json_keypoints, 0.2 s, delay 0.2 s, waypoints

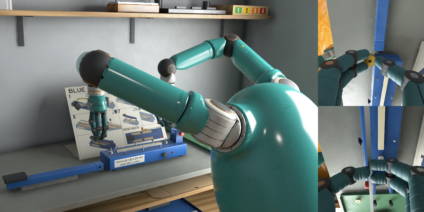R 455 -78 135, -1 -1 -100, 95 -31 -1, 0, tips 0 -10 129, 12 6 130, -12 6 130. L 522 223 155, -1 -1 -100, 95 -32 0, 8, tips 0 14 145, 12 -11 146, -12 -12 146. Base. Camera -426 1056 578, 61 -75 -24, -77 -63 2
{"right": {"points": [456.3, -76.2, 254.8, 445.6, -74.7, 134.9, 464.7, -80.8, 134.8], "thumb": [0.0, -9.6, 128.7], "index": [11.5, 6.5, 129.9], "middle": [-11.5, 5.9, 130.2]}, "left": {"points": [522.6, 223.6, 275.4, 535.2, 218.4, 155.4, 508.4, 227.4, 155.5], "thumb": [0.0, 14.2, 145.2], "index": [11.5, -10.7, 145.5], "middle": [-11.5, -11.6, 145.9]}, "base": [0.0, 0.0, 0.000]}

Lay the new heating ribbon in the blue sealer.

{"right": {"points": [505.2, 11.3, 238.9, 495.8, 11.8, 118.9, 514.8, 5.5, 119.0], "thumb": [0.0, -8.6, 127.7], "index": [11.5, 3.7, 128.0], "middle": [-11.5, 5.4, 129.5]}, "left": {"points": [521.8, 223.9, 275.3, 531.4, 219.7, 155.3, 512.5, 226.1, 155.3], "thumb": [0.0, -4.8, 136.4], "index": [11.5, 3.8, 138.9], "middle": [-11.5, 5.0, 138.2]}, "base": [-0.2, 0.1, 0.000]}
